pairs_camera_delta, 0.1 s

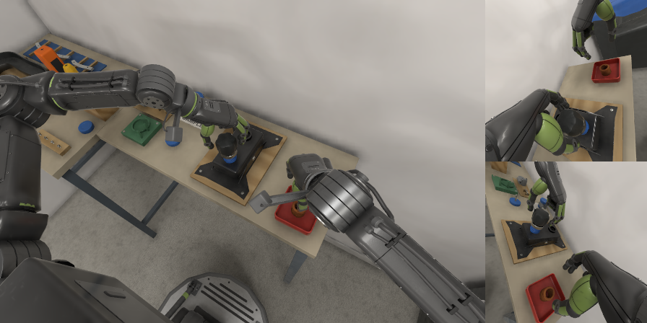R 119 61 555, 9 50 86, -7 -86 51, 62, tips 15 8 124, 24 85 126, 7 85 125, -10 40 66, -21 39 59. L -43 -50 648, 8 52 85, -98 22 -4, 62, tips 15 -8 124, 23 -85 125, 6 -85 126, -10 -40 66, -22 -39 58. Base. Camera 664, -8 -51 -85

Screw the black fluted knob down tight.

R: position x=+0 y=+0 z=+0 grip=+1 thumb thumb_x=+0 thumb_y=-1 thumb_z=+0 index index_x=+0 index_y=+0 index_z=+0 middle middle_x=-1 middle_y=+1 middle_z=+0 ring ring_x=+0 ring_y=+0 ring_z=+0 little little_x=+0 little_y=+0 little_z=+0 | L: position x=+1 y=+0 z=+0 rotation rx=-1.8 ry=-11.0 rz=-18.4 grip=-1 thumb thumb_x=+0 thumb_y=+0 thumb_z=+0 index index_x=+0 index_y=+0 index_z=+0 middle middle_x=+0 middle_y=+0 middle_z=+0 ring ring_x=+0 ring_y=+0 ring_z=+0 little little_x=+0 little_y=+0 little_z=+0 | base forward=+0 left=+0 turn_left=+0.0
